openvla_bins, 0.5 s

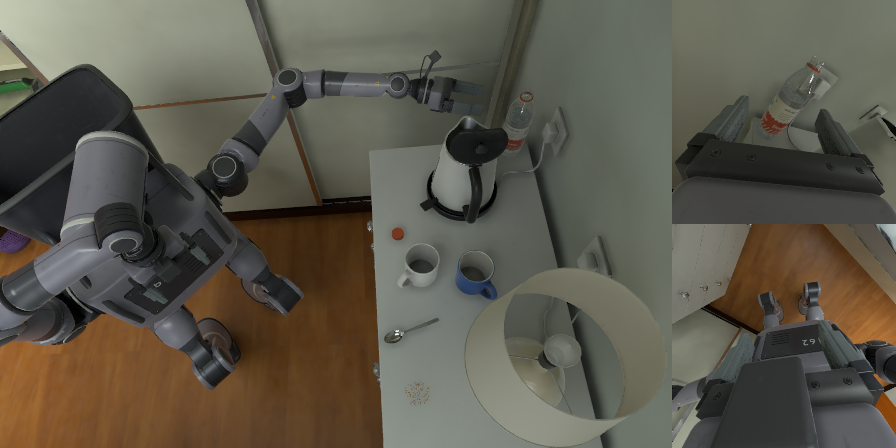R -295 100 849, 14 45 88, -70 68 -24, 94. L 364 -317 1138, 97 22 -14, -25 67 -70, 94. Camera 1843, -13 -45 -88

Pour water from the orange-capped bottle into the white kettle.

128 128 128 128 128 128 255 151 149 131 193 135 148 255
